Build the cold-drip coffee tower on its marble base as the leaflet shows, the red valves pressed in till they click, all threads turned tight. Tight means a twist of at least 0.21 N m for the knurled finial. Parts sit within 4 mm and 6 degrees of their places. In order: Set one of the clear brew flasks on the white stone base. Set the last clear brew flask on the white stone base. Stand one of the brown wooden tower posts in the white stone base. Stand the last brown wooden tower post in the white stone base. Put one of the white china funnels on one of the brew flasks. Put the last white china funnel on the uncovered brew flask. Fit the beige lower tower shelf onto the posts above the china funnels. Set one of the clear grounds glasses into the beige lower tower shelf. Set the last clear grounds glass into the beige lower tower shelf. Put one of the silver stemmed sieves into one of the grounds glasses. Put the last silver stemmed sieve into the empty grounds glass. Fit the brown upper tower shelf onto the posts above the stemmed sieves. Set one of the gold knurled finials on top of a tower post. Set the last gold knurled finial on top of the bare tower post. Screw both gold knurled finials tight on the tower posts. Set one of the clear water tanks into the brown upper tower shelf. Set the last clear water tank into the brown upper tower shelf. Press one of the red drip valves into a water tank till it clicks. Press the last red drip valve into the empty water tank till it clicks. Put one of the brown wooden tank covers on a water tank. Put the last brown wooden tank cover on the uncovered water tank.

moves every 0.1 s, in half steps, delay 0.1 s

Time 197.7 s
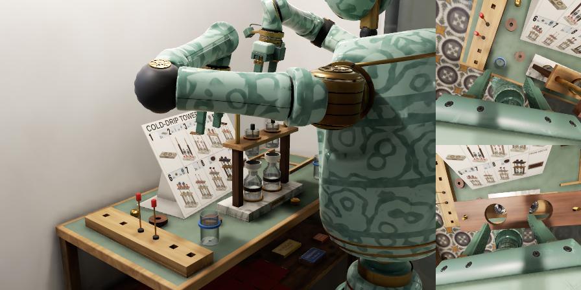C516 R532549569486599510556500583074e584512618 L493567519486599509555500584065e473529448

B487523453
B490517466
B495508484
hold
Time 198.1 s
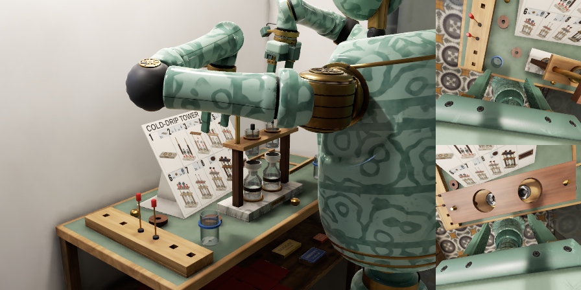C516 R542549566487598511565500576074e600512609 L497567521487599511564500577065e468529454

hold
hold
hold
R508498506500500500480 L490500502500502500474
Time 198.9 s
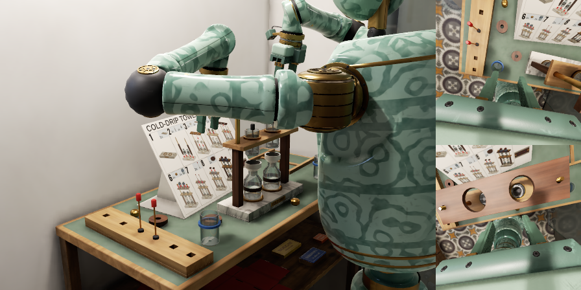C516 R546552569487599510565500576054e605514610 L491570524487599512568500573039e468532453

R533592476495500493500e502560513 L429560528503520504500e504580497
R526598464495500493500e486566509 L426566529503522504500e509586500
R521598459495500493500e478566502 L425568531504524505500
R521600459495500493500e479570501 L422570532504524505500
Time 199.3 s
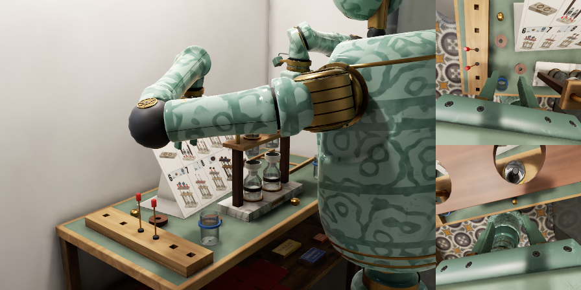C516 R553572564493600507565500576054e606526613 L476582530488598515578500562039e468547453

R520602461494500495500e485578499 L422572533506524505500
R519604465494500495500e489582494 L422574533508524506500
R518604471494500495500e495586488 L422574533508524506500
R516606482494500495500e512590490 L420572533511524508500
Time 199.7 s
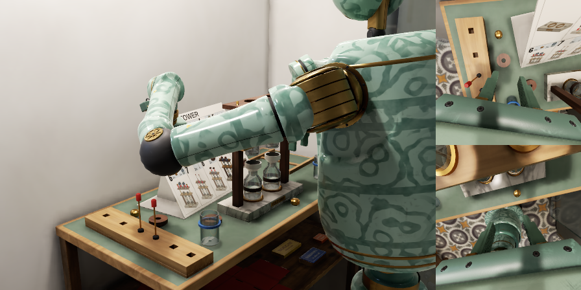C516 R557594556498600503565500576054e602542612 L459598537490597520588499547039e472562455

R515606497496500495500e528588490 L423574534515522510500
R509598523e548576491 L433580537513516509500
R503584547 L446584539511510506500
R498568560 L459580540509506505500
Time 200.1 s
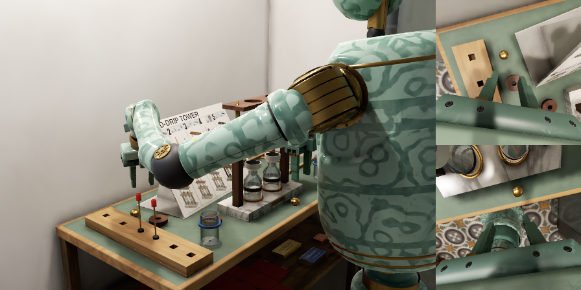C516 R559615557501600500565500576054e607559610 L444614544490595529594499535039e477571461

R494554560 L469572533
R490538545 L481550524
R492522525 L488530514
R495510509 L495512509501500503500
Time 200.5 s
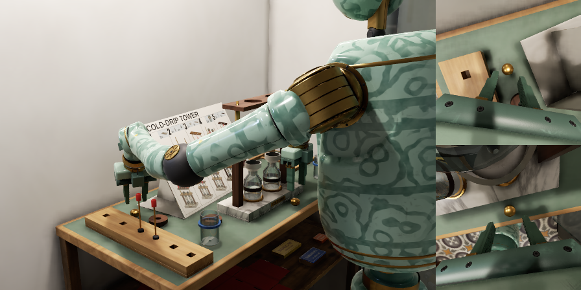C516 R557626568501600500565500576054e617566609 L439628551490594532594499533039e481573470

hold
hold
R502498501
hold
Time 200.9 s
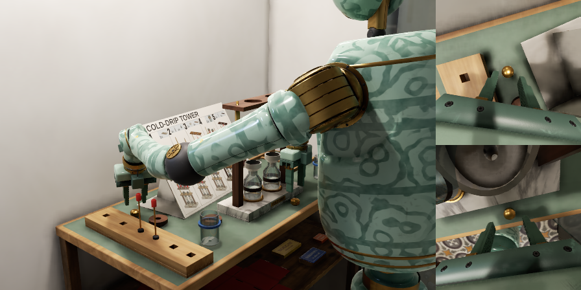C516 R557627568500600500565500576054e617566609 L438629551489594532594500533039e482573472

hold
hold
hold
R500500500
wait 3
R500508500 L498506504
R502520501 L497514505
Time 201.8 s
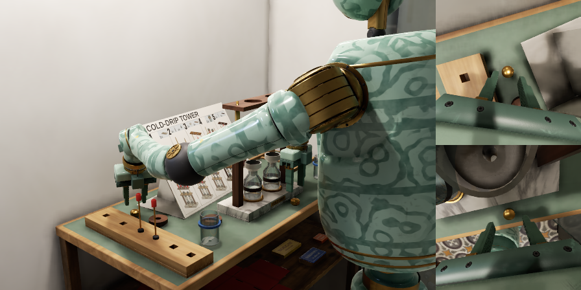C516 R557627569500600500565500576054e617566609 L438629551489594532594500533039e482573472

R502538501 L498526508
R502550501 L497534510
R502544501 L498534508
R502530501 L497526505
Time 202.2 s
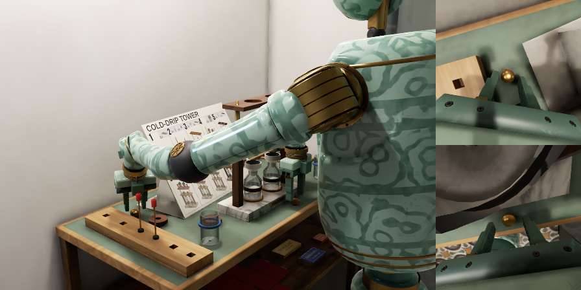C516 R557636569500600500565500576054e618570607 L438635553489594532594500533039e484573476

R500518500 L498516504
R501510498 L499510502
R502504501
L500500500
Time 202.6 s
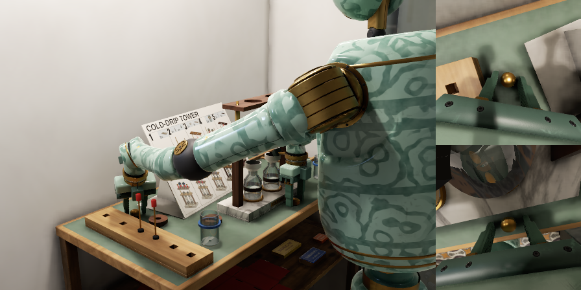C516 R557639569500600500565500576054e619573606 L437639554489594532594500533039e486573479

hold
R501498498500502500460 L500498500500500500461
R501500498500502500460
R501500498500500500460
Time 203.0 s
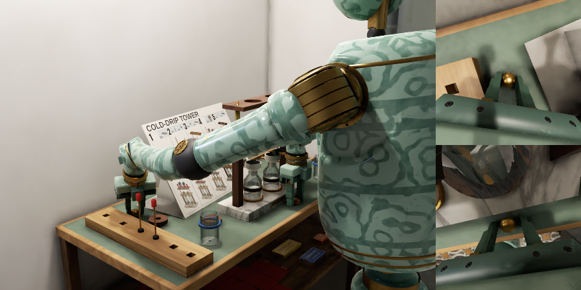C516 R557639569500600500566500575031e619573606 L437639554489594532594500533027e486573479

R500500500500500500490
R500500500500500500490
R500500500500500500490
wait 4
R500488500
R501476498
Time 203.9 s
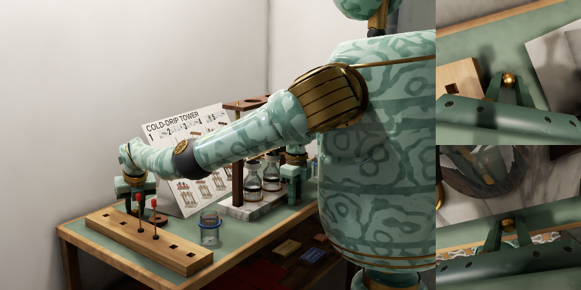C516 R557639569500600500566500575027e619573606 L437639554489594532594500533027e486573479

R508456497
R516438495
R521416495
R524402497500500500500
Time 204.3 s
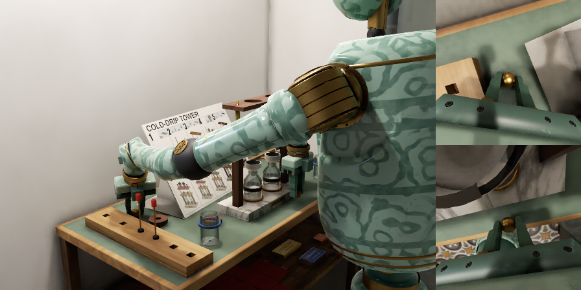C516 R559631569500600500566500575027e619568608 L437639554489594532594500533027e486573479

R527394500
R529392504
R528394510
R527394517500500500500e526436511
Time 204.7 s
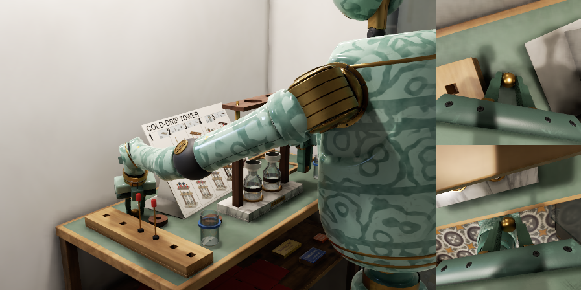C516 R565607569499600500566500575027e623551614 L437639554489594532594500533027e486573479

R525396526e534434509
R523398534e536432505
R520400544501500498500
R515400549
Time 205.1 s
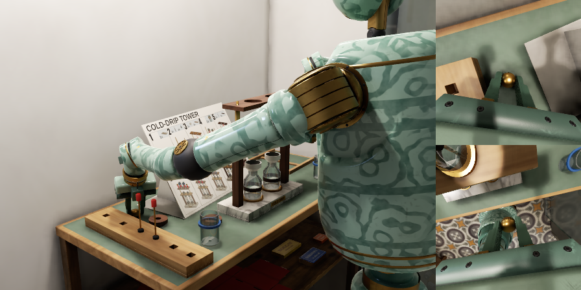C516 R569588574498600500566501576027e629541615 L437639554489594532594500533027e486573479

R508400549502500501500
R499400549
R487402547
R473404542
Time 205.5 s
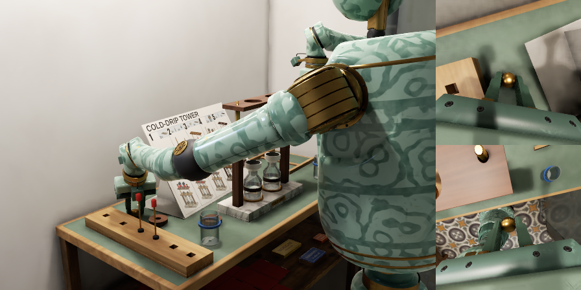C516 R571567585498600501565501576027e636529614 L437639554489594532594500533027e485574479

R456408536e461438493
R441418530499500497500e449428489
R432436527e440442489
R432460527500500500500
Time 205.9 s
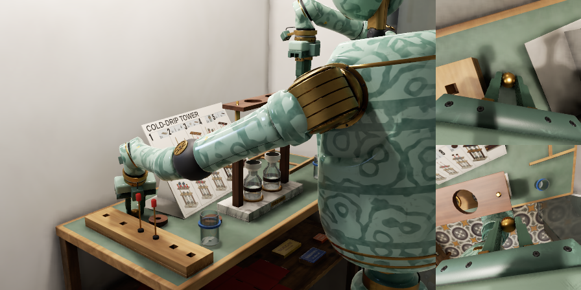C516 R562548593499600500565500576027e629516613 L437639554489594532594500533027e486573479

R447498533500500500500
R464530538
R482538531
R495530518
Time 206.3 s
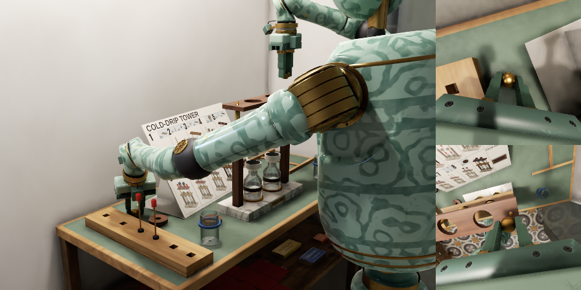C516 R551546600501600500565500576027e619514612 L437639554489594532594500533027e486573479

R501516507
hold
hold
hold
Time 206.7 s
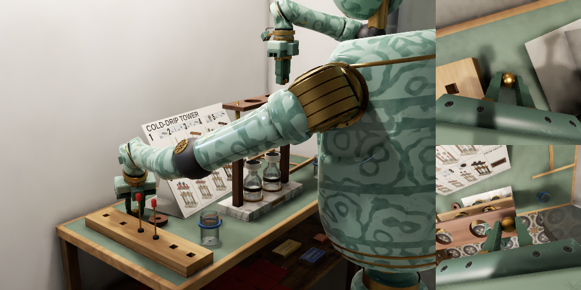C516 R550550602500600500565500576027e618517613 L437639554489594532594500533027e486573479

R507502490
R515506485
R518506482
R515506485
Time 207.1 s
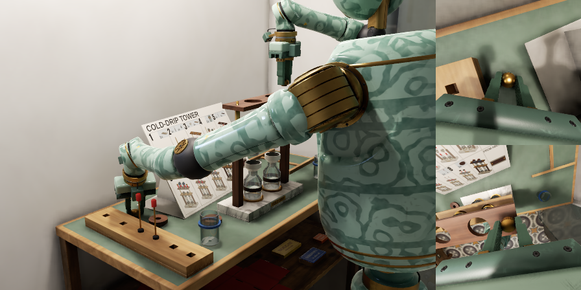C516 R552552600500600500565500576027e621518613 L437639554489594532594500533027e486573479

R507506490
R502508496
R500506500
R499504502
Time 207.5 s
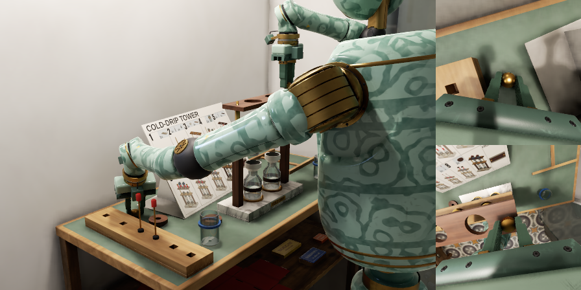C516 R553553599500600500565500576027e621518613 L437639554489594532594500533027e486573479

R499504502
R499504502
R500504500
R500506500
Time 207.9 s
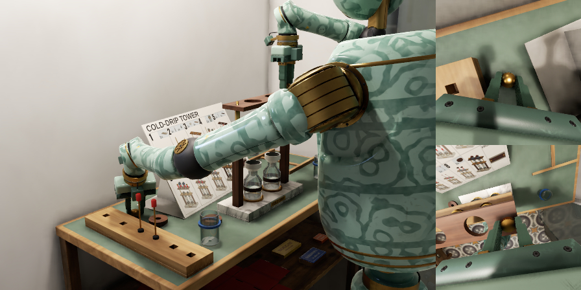C516 R553554599500600500565500576027e621519614 L437639554489594532594500533027e486573479

R500508500
hold
hold
L500488500
L498476499
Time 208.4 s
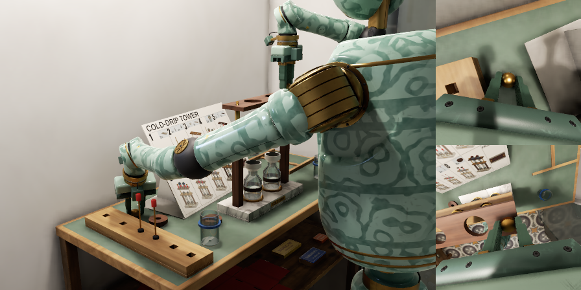C516 R553554599500600500565500576027e621519614 L437639554489594532594500533027e486573479

L486460502
L478448502500498500500
L498434487500494500500
L527426466500490500500
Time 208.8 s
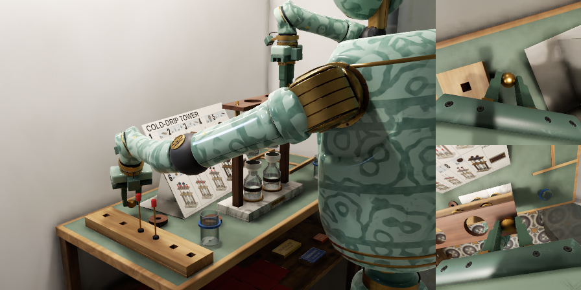C516 R553554599500600500565500576027e621519614 L435630554488594532594500534027e484570479

L549428453500490500500
L562434451501490498500e476508415
L571436456499490497500
L573432459497490496500
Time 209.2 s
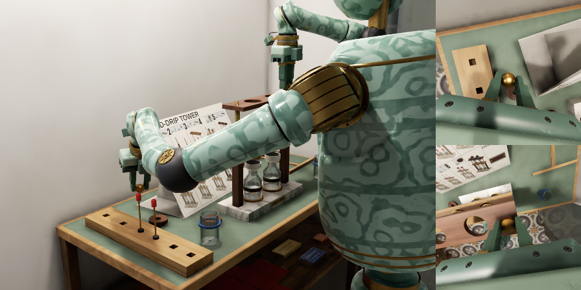C516 R553554599500600500565500576027e621519614 L445615545484593532591501542027e479573462

L576426467499492497500
L576424475499492497500
L576422483499492497500
L576420492497492496500
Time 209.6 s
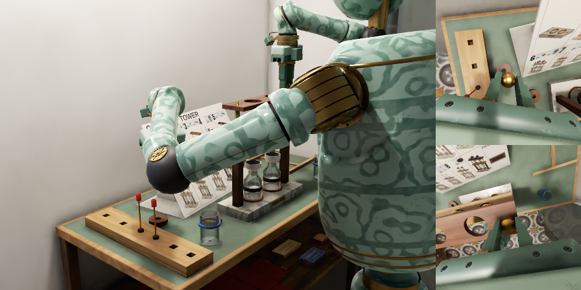C516 R553554599500600500565500576027e621519614 L462597538483593531588500548027e474568452

L577418500497494496500
L576416506499496497500
L574416514499496497500
L572416517499496497500
